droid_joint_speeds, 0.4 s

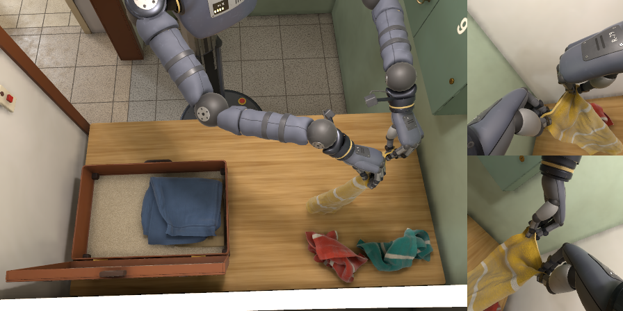R joints 65 2 -44 57 39 -50 -23, 762 39 444, 48 -1 -88, 53 80 28, 0, tips 18 39 124, 21 54 127, 5 53 127, -12 47 122, -28 49 109. L joints 76 30 -70 71 57 -53 39, 743 137 439, 14 -22 -97, -98 10 -16, 0, tips 15 -44 123, 22 -56 127, 3 -49 126, -12 -47 121, -28 -49 109. Torso joints 934. Base. Camera 813 -416 1402, -30 18 -94, 55 83 -2

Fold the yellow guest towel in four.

[-0.22, 0.11, -0.03, 0.27, -0.12, 0.02, 0.11, 1.00, 0.000, 0.000, 0.000, 0.000, 0.000, 0.000, 0.000, 0.000, 0.000, 0.000, 0.000, 0.000, 0.000, 0.000, 0.000, -0.12, 0.10, -0.10, 0.24, -0.16, 0.08, 0.24, 1.00, 0.000, 0.000, 0.000, 0.000, 0.000, 0.000, 0.000, 0.000, 0.000, 0.000, 0.000, 0.000, 0.000, 0.000, 0.000, 0.000, 0.000, 0.000, 0.000]
